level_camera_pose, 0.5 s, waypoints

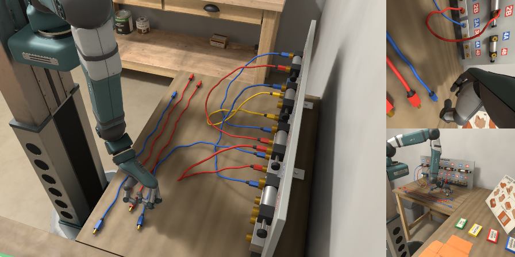R -147 817 504, -19 80 -57, 95 0 -31, 12, tips 17 28 106, 17 66 108, 7 44 74. Base. Camera 874, 0 71 71, 100 0 0
R463704376481580443595500469012t500500500i500500500m500500500 B500500500

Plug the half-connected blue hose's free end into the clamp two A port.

R463707376481580443595500469013t501499501
